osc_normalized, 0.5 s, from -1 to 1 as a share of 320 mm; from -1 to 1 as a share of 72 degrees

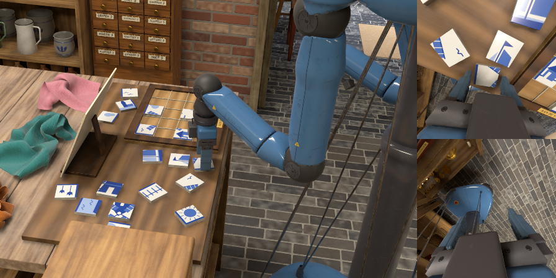R 220 -231 61, 0 0 -100, 0 -100 0, 94. L 369 183 43, 0 0 -100, 69 -73 0, 66. Base. Camera -351 1268 983, 45 -69 -56, -82 -57 5

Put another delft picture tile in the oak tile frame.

[0.000, 0.000, 0.000, 0.000, 0.000, 0.000, -1.00, 0.003, 0.000, -0.030, 0.001, 0.001, 0.009, 0.07, 0.000, 0.000, 0.000]
